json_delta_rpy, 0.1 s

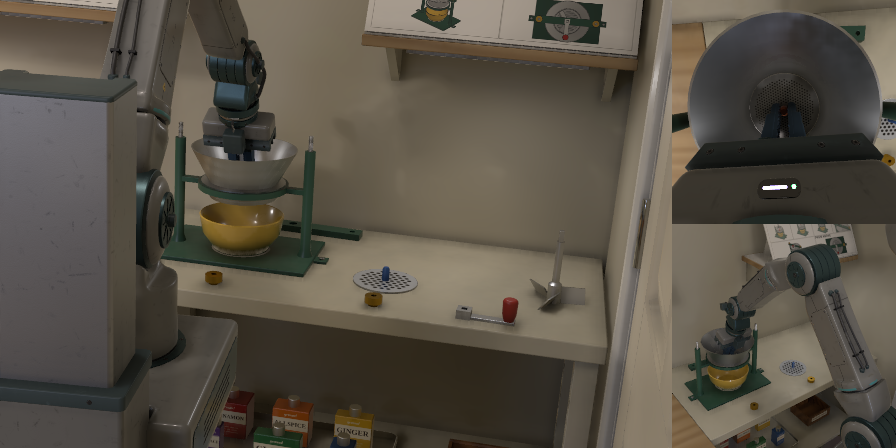R 644 -53 954, 35 -4 -93, -9 -100 1, 11. Camera -1149 -338 1468, 95 7 -31, 9 -99 6

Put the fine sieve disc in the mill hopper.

{"arm": {"position": {"x": 0.2, "y": 0.1, "z": -3.9}, "grip": 0.00}}
